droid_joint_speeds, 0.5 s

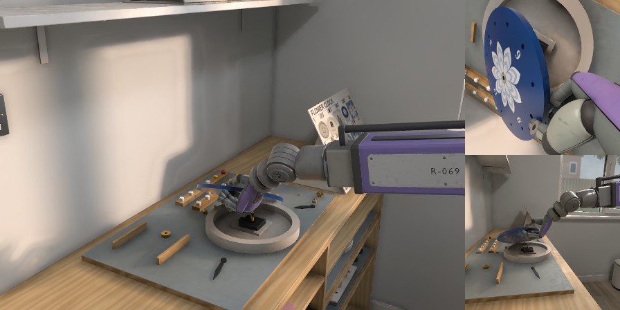R joints -6 79 34 -29 -37 -150, 734 -12 171, 98 -19 -9, -11 -11 -99, 2, tips 21 43 119, 21 64 123, 4 54 122, -12 56 117, -28 57 108. Torso joints 692. Base. Camera 139 887 650, 51 -79 -34, -84 -55 1

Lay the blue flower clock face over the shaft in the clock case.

[0.00, -0.01, 0.008, 0.21, -0.03, 0.05, 1.00, 0.000, 0.000, 0.000, 0.000, -0.002, -0.002, 0.000, 0.000, 0.000, 0.000, 0.000, 0.000, 0.000, 0.000, 0.000, 0.000, 0.000, 0.000, 0.000]
